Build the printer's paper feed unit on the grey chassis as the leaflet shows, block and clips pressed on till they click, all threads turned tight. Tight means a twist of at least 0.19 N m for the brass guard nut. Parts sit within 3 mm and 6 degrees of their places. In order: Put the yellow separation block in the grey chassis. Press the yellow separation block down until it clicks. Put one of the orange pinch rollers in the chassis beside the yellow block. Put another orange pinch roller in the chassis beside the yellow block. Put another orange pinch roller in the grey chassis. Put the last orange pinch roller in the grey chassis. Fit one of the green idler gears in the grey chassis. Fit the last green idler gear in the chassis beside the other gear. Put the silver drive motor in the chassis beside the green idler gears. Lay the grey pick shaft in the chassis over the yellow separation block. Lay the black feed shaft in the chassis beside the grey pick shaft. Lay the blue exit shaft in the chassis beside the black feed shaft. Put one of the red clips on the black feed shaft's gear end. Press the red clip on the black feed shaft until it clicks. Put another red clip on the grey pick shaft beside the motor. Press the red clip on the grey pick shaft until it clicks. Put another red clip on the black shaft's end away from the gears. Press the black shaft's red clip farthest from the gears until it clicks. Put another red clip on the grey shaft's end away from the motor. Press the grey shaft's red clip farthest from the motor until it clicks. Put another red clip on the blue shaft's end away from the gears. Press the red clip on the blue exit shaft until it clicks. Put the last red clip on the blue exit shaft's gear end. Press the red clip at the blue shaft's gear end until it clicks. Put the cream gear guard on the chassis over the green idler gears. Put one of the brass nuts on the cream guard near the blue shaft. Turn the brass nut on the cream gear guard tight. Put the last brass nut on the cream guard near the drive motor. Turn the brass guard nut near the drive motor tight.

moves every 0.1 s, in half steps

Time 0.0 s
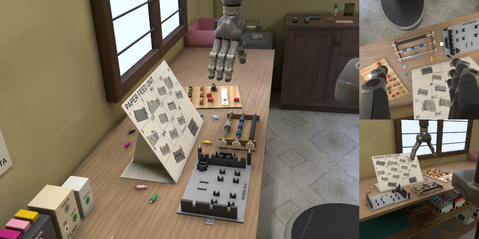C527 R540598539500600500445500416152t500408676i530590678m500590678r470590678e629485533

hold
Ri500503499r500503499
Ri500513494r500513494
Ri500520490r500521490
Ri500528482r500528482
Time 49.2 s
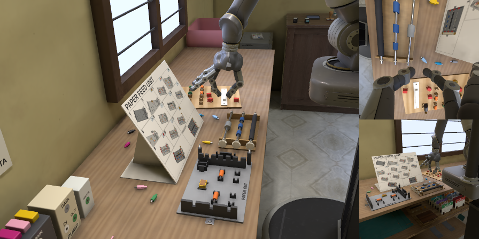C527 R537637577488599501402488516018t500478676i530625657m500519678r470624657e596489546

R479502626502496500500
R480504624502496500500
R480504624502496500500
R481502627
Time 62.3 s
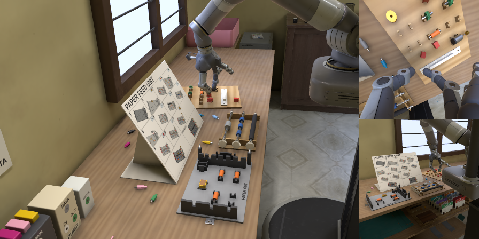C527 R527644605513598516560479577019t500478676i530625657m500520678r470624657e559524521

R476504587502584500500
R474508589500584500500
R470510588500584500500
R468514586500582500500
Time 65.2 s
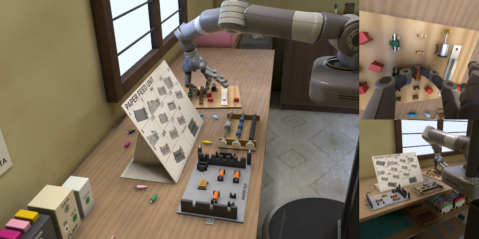C527 R517660634522598499597478496008t500482676i530617663m500514678r470616663e544559552

R500482500i500492506r500492505
R500466500i500492505r500492505
R502456500i500492505r500492505
R500470500i500492505r500493504
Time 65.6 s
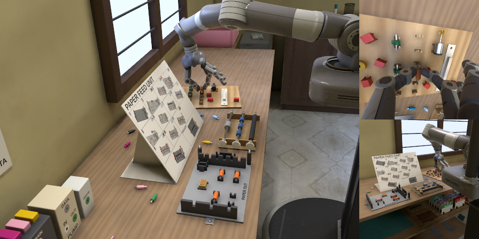C527 R517654635522598499597478496008t500482676i530609669m500514678r470608668e545555551

R500490500i500492505r500493504
Ri500492504r500493504
hold
R501498494500498500500i500495502r500494503
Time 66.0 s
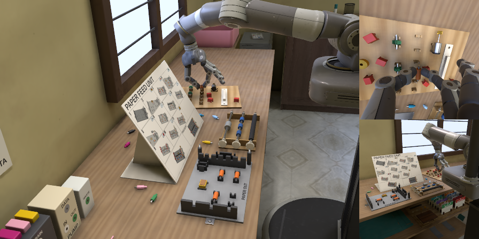C527 R517652635522598499597478496008t500482676i530599674m500514678r470600673e545554551

R501488470500486500500i500496502r500495503
R503476438500474502500
R505468405500462502500
R506468385500452500500
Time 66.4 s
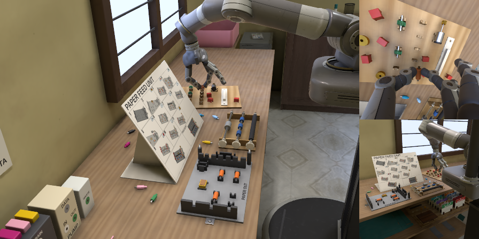C527 R518647622520598503597479514008t500482676i530595676m500514678r470595676e547545538

R508478377500446500500e536440380
R509488374500444500500
R509494374500446500500
R509496374498446500500
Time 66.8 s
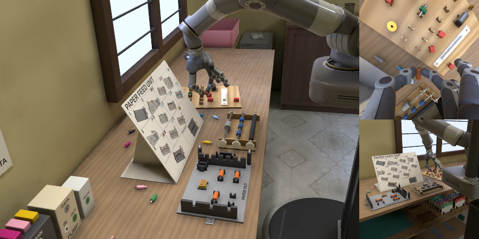C527 R520644594516598511583480553008t500482676i530594677m500514678r470595677e557531513

R508496375498446500500
R508496375498448500500
R509498374498448500500
R508498375498446500500
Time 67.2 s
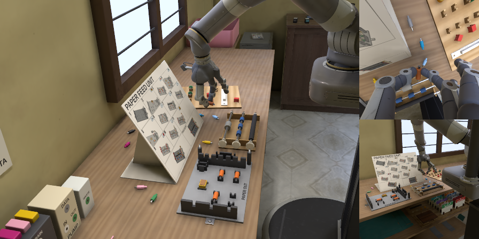C527 R521643569511598515558481579008t500482676i530594677m500514678r470595677e572520496

R508496375498446500500
R508496375496446499500e569468456
R510498376496446499500e566472463
R508500377498448500500
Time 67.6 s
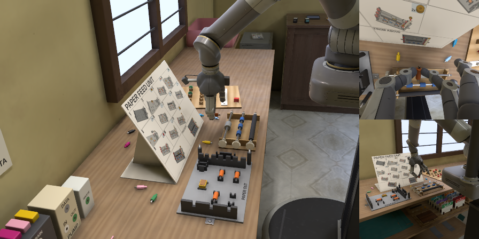C527 R523643538502599517514483597008t500482676i530594677m500514678r470595677e588513486

R508502377498448500500
R508502375496446501500
R508502375496446499500
R508502377496446499500
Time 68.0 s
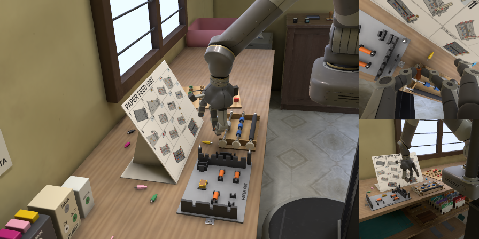C527 R525643510496599515473484595008t500482676i530594677m500514678r470595677e599509482

R508504375496446499500
R508504377498446500500
R508502375498446500500
R508502377496448499500
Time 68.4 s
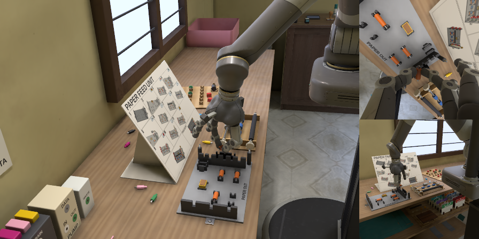C527 R526644482490599511436485575008t500482676i530594677m500514678r470595677e605508478

R508506377496446499500e512512480
R507512379498444498500e507520475
R507526379498444498500
R505538391498448500500
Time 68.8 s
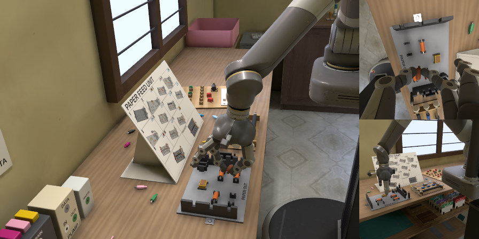C527 R528647454489599505410487541008t500482676i530594677m500514678r470595677e606513473

R504542423498462500500
R504536456498478500500
R501520484498490502500
hold
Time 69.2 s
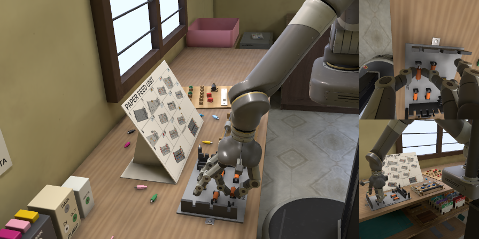C527 R529654442488599503403488522008t500482676i530594677m500514678r470595677e604519469

R500500502498500500500
hold
hold
R500506500
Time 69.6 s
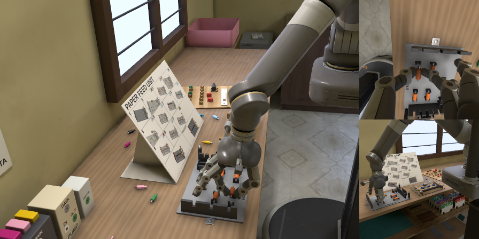C527 R529655442488599502403488522008t500482676i530594677m500514678r470595677e603518469

R500512502
R500520502
R500522500
R500518500
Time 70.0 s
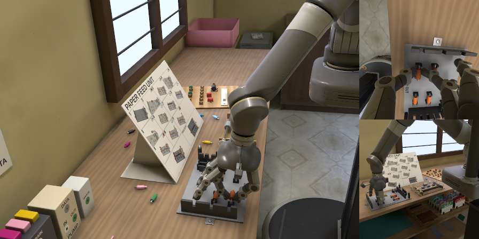C527 R529659442488599502403488522008t500482676i530594677m500514678r470595677e602521468

R500512500
R500506500
hold
hold
Rt500508497m500489496
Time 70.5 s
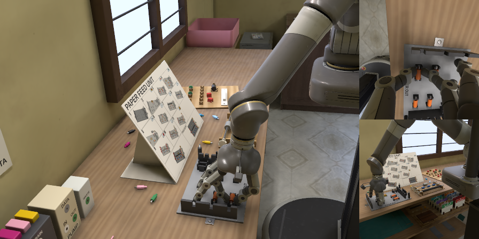C527 R528661442488599502403488522008t500482676i530594677m500514678r470595677e601522468

Rt500503499m500496499
Rt500499500m500501500
Rt500498500m500502500
Rt500496500m500503499
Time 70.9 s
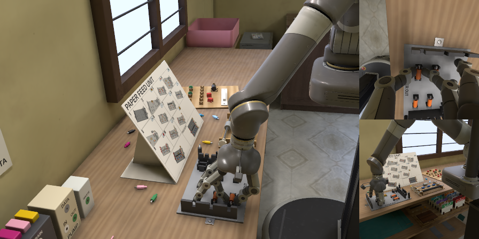C527 R529660442488599502403488522011t500481676i530594677m500516679r470595677e601522468

hold
hold
Rt500499500i500515492m500502500r500515492
Ri500519489r500520488
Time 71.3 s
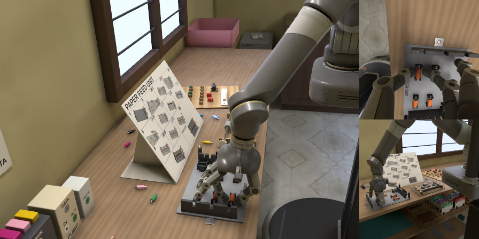C527 R529660442488599502403488522016t500478676i530596676m500518678r470597676e601522468

Ri500520488m500502500r500521487
Ri500516489r500516489
Ri500512491r500512491
Ri500509493
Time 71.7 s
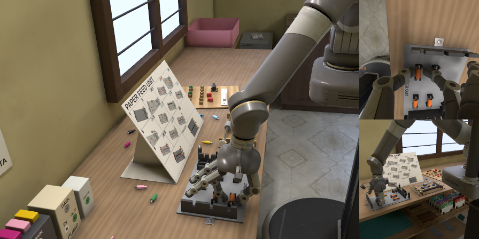C527 R528660442488599502403488522018t500478676i530619662m500520678r470620661e601522468

R500496502r500504496
R500480502
R501462504i500501499
R505446527
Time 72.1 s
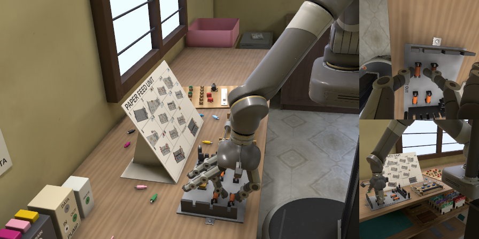C527 R528656443488599502403488522018t500478676i530624657m500520678r470624657e602519469

R509442554
R509452577
R510466591i500502498
R511474597
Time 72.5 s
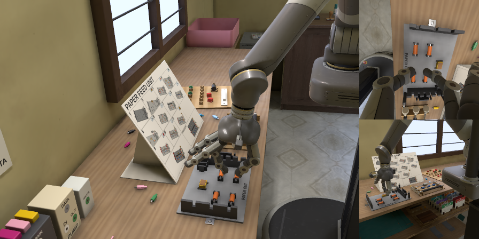C527 R530646458488599502403487522018t500478676i530623658m500520678r470624657e605507480

R513476600
R511476599e505464550
R509476599502498498500
R509478599
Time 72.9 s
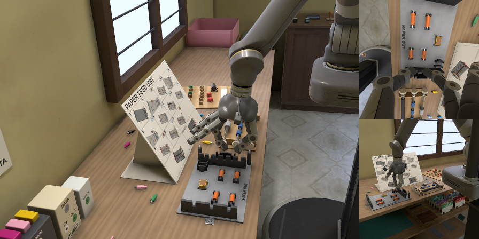C527 R533640481488599502403488521018t500478676i530623659m500520678r470624657e606498493

R507480599
R507480599500498500500
R507480599
R506478601502498498500
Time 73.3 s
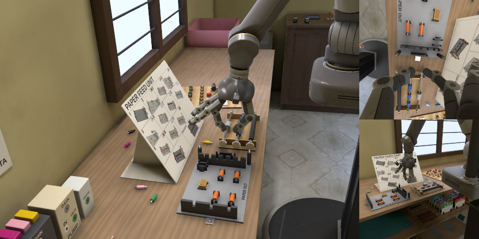C527 R535635503487599501403488520018t500478676i530623659m500520678r470624657e606491507

R506478601
R507480599
R509480599
R507480599500498500500e507488540
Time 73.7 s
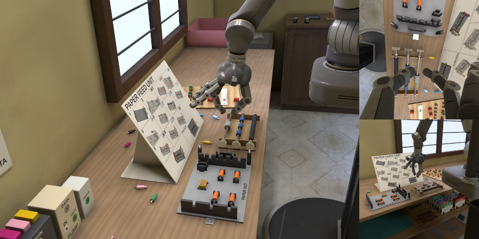C527 R536631525488599502403488519018t500478676i530623659m500520678r470624657e608486519

R504482600e503492537
R500486600502498498500
R494492601502496498500
R488498601
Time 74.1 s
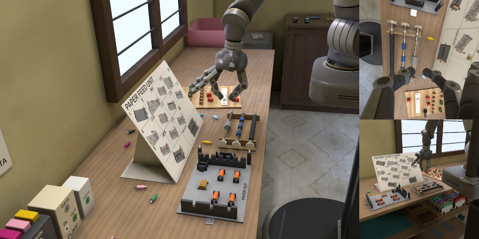C527 R536627548488599501402488516018t500478676i530623659m500520678r470624657e607485527

R486502601500496500500
R484502601
R484502601502496498500
R484502601502496498500
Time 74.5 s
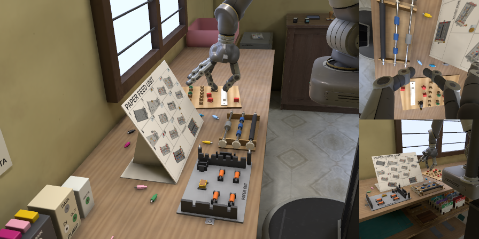C527 R533628571489599501401489513018t500478676i530623659m500520678r470624657e599488534

R482504600502496500500
R478508598500496500500
R472514597e447532537
R463522591502498500500e441540536
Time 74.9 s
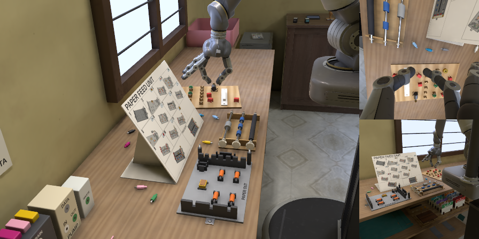C527 R528630593490599500401490511018t500478676i530623659m500520678r470624657e588494543

R456528586e440544542
R453532583e441548546
R451534583e444554549
R449536580500498502500e448558552
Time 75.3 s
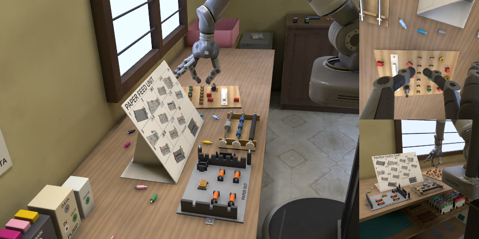C527 R518637612490600501401490510018t500478676i530623659m500520678r470624657e574505554

R449536580
R449536578502500502500
R454536575
R466534555
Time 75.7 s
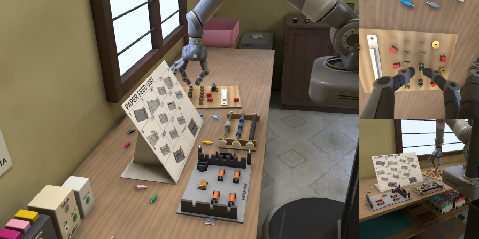C527 R507645629490600500401490509018t500478676i530623659m500520678r470624657e564520566

R481530529
R492516509
R498504502
hold
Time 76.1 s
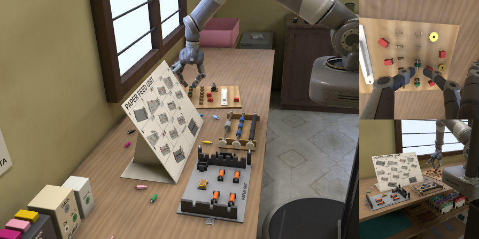C527 R504650633490599500401490509018t500478676i530623659m500520678r470624657e562525569

hold
R498510498500496500500t500495500m500504500
R500522498500492500500m500505500
R500534500500494500500
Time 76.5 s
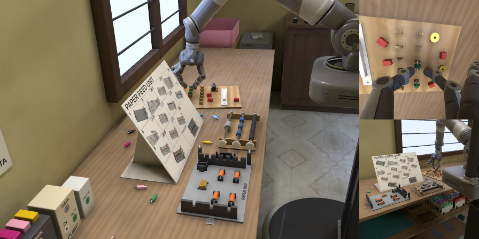C527 R504652633489599500401489506023t500476676i530623659m500522678r470624657e562526570

R500538498500494500500
R500532498
R502522500
R500512500
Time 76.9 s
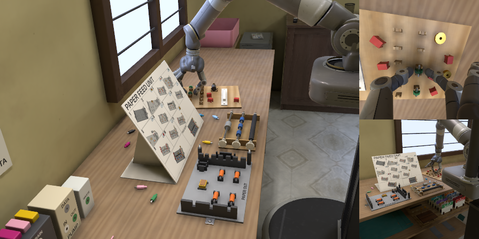C527 R504659633490599500401490503028t500474676i530623659m500525678r470624657e560529572

hold
hold
hold
Rt500505500i500502498m500496500
hold
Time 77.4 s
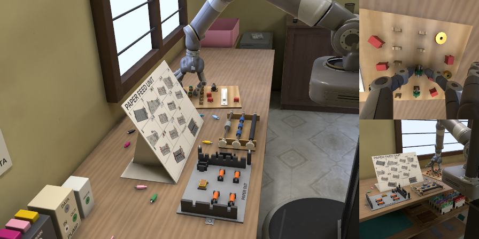C527 R504659633489599500401489503025t500475676i530622659m500523678r470624657e560530572

Rt500505500m500496500
Rt500505500m500496500
Rt500505500m500496500
Rt500505500m500496500
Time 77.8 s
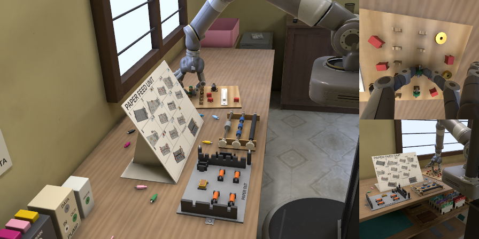C527 R504659633489599500401489503016t500480676i530622659m500519678r470624657e560530572

Rt500500499m500496500
Rt500503498i500502498m500496498r500499501
R500500500t500507497i500499501m500490496r500495505
Rt500511496i500494505m500486494r500493506
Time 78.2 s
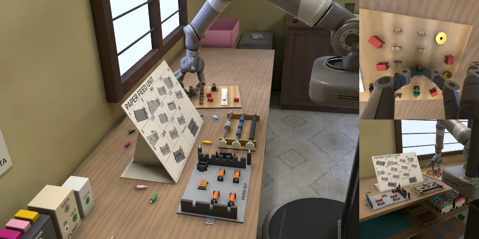C527 R504659633490599500401490503014t500481676i530621661m500518677r470623659e560530572

R500496500i500492507r500493506
R500488500i500491507r500492506
R500474500t500509497i500492506r500492506
R500458500r500492506
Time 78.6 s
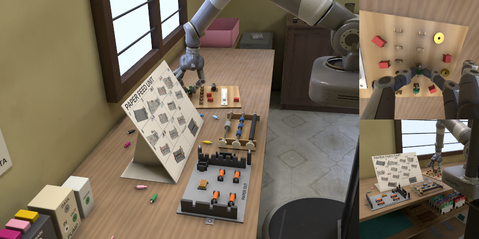C527 R504655633489599500401489503013t500482675i530611669m500518677r470613666e561528572

R502460500i500497502r500492505
R502480500r500492505
R500498500r500493504
Ri500499500r500492504
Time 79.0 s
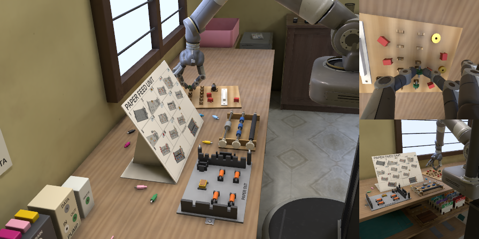C527 R504651633489599500401489503013t500482675i530608670m500518677r470604672e562525571

hold
Ri500503498r500506496
Ri500506496r500507496
Ri500506496
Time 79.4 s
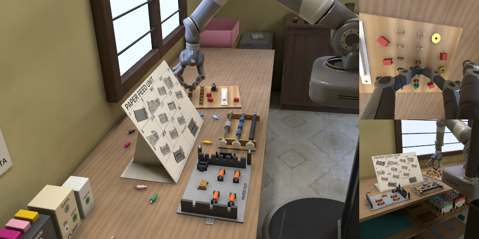C527 R504651633489599500401489503013t500482675i530611668m500518677r470606670e562525571

Ri500505496r500506496
Ri500505496r500506496
Ri500506496r500506496
Ri500506495r500506496
